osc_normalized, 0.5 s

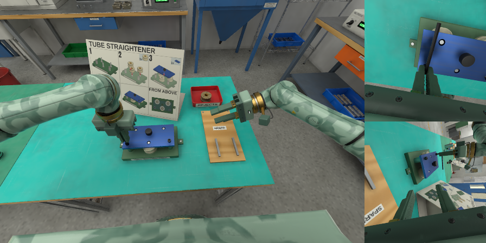R 449 -149 142, 0 90 -43, 0 43 90, 45. L 403 181 102, -8 1 -100, -5 -100 -1, 5. Base. Head -4 54. Camera 136 -5 554, 59 -4 -81, -7 -100 0

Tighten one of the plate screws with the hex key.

[0.000, 0.000, 0.000, 0.000, 0.000, 0.000, 0.18, -0.011, -0.009, 0.000, -0.012, -0.069, -0.434, 1.00, 0.000, 0.000, 0.000, 0.000, 0.000]
